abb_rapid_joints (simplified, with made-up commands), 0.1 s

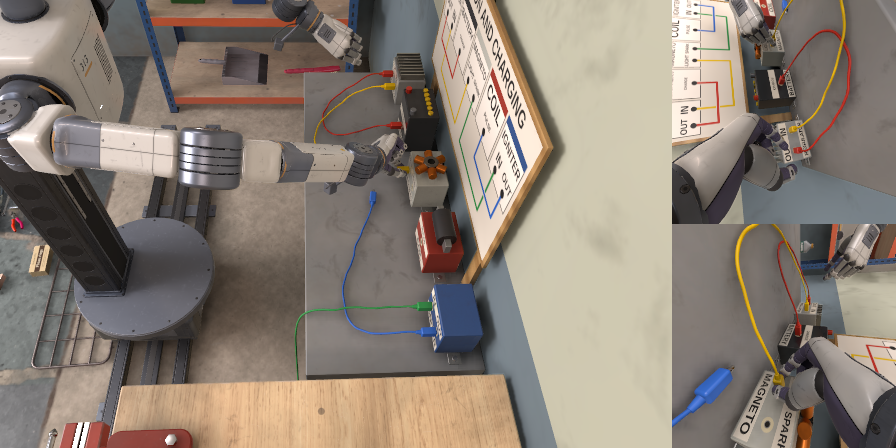R joints 97 17 -135 58 21 18 30, 776 -76 849, 73 5 -68, -6 100 1, 3, tips 15 32 125, 17 56 126, 7 45 63, -10 43 56, -22 42 51. L joints 116 46 -142 98 20 -20 37, 686 281 902, 65 36 -67, -49 87 0, 14, tips 16 -27 124, 15 -67 126, 6 -44 74, -10 -40 66, -21 -39 60. Torso joints 618. Base. Camera 547 -862 1741, 6 57 -82, 100 -5 4
T_ROB_R: MoveAbsJ [97.1,16.9,-135.3,57.8,21.3,17.6,29.9], v10, fine, tool0;
T_ROB_R: g_MoveTo 3.2;
T_ROB_R: Set_thumb [15.3,32.3,124.6];
T_ROB_R: Set_index [16.9,55.6,126.2];
T_ROB_R: Set_middle [6.7,45.3,62.6];
T_ROB_R: Set_ring [-10.1,43.2,55.9];
T_ROB_R: Set_little [-21.8,41.8,51.0];
T_ROB_L: MoveAbsJ [116.0,46.2,-141.5,98.2,19.7,-19.5,37.2], v10, fine, tool0;
T_ROB_L: g_MoveTo 13.6;
T_ROB_L: Set_thumb [15.5,-26.8,124.1];
T_ROB_L: Set_index [15.5,-67.0,125.7];
T_ROB_L: Set_middle [6.4,-43.8,74.1];
T_ROB_L: Set_ring [-10.0,-40.4,66.0];
T_ROB_L: Set_little [-21.4,-38.5,59.8];
Set_torso [618.0];
Set_base [0.0,0.0,0.0];

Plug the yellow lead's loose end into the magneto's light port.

T_ROB_R: MoveAbsJ [96.6,16.2,-135.6,55.6,21.3,18.6,30.1], v100, fine, tool0;
T_ROB_R: g_MoveTo 0.0;
T_ROB_R: Set_thumb [14.6,61.3,112.6];
T_ROB_R: Set_index [21.9,24.7,110.3];
T_ROB_R: Set_middle [6.7,45.4,62.6];
T_ROB_R: Set_ring [-10.3,43.5,55.6];
T_ROB_R: Set_little [-21.2,41.0,51.4];
T_ROB_L: MoveAbsJ [115.8,45.9,-141.5,97.8,19.8,-19.3,37.2], v20, fine, tool0;
T_ROB_L: Set_thumb [15.3,-26.7,124.1];
T_ROB_L: Set_index [15.4,-66.8,125.7];
T_ROB_L: Set_middle [6.4,-43.9,74.3];
T_ROB_L: Set_ring [-10.0,-40.4,65.8];
T_ROB_L: Set_little [-21.1,-38.6,59.9];
